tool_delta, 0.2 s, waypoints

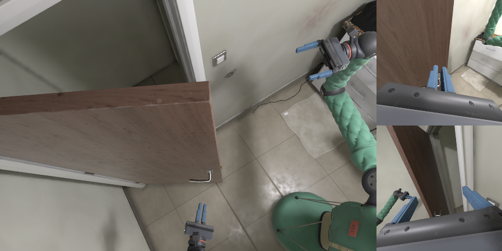R 310 770 466, -98 7 -20, -20 2 98, 110. L -97 1033 -29, 14 31 94, 95 23 -22, 9. Camera 2345, -14 94 31, 99 15 0

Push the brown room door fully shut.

R500500500500500500500 L490500533506485509492
